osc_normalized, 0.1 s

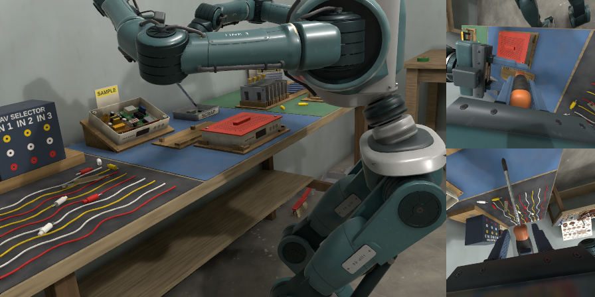R 451 -3 217, 37 66 -65, -87 49 1, 46. L 459 19 245, -31 -53 -79, 38 69 -61, 29. Base. Camera 79 1045 376, 22 -92 -31, -97 -21 -8

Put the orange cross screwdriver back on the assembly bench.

[0.000, 0.000, 0.000, 0.000, 0.000, 0.000, 0.17, 0.000, 0.000, 0.000, 0.000, 0.000, 0.000, 1.00, 0.000, 0.000, 0.000]
